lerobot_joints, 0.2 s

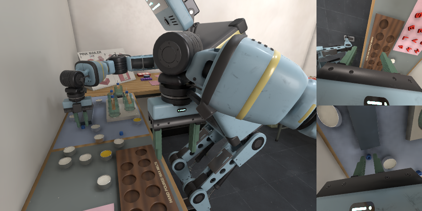R joints 121 16 -89 71 -93 90 -35, 608 -77 24, -1 0 -100, -100 0 1, 23. L joints 139 87 -81 131 -72 108 -43, 344 390 163, 0 0 -100, 100 -1 0, 70. Torso joints 297. Base. Camera 467 688 408, -25 -88 -40, -96 28 -2
{"right_j1.pos": 121.1, "right_j2.pos": 15.5, "right_j3.pos": -88.7, "right_j4.pos": 70.9, "right_j5.pos": -92.6, "right_j6.pos": 89.9, "right_j7.pos": -34.8, "right_grip.pos": 21, "left_j1.pos": 139.5, "left_j2.pos": 87.0, "left_j3.pos": -80.7, "left_j4.pos": 131.3, "left_j5.pos": -72.4, "left_j6.pos": 107.8, "left_j7.pos": -43.2, "left_grip.pos": 63, "t1.pos": 297.4, "forward.pos": 0.0, "left.pos": 0.0, "turn_left.pos": 0.0}

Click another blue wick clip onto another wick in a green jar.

{"right_j1.pos": 120.3, "right_j2.pos": 15.5, "right_j3.pos": -89.1, "right_j4.pos": 70.8, "right_j5.pos": -93.1, "right_j6.pos": 89.1, "right_j7.pos": -34.8, "right_grip.pos": 21, "left_j1.pos": 139.5, "left_j2.pos": 87.0, "left_j3.pos": -80.7, "left_j4.pos": 131.3, "left_j5.pos": -72.4, "left_j6.pos": 107.8, "left_j7.pos": -43.2, "left_grip.pos": 63, "t1.pos": 297.4, "forward.pos": 0.0, "left.pos": 0.0, "turn_left.pos": 0.0}
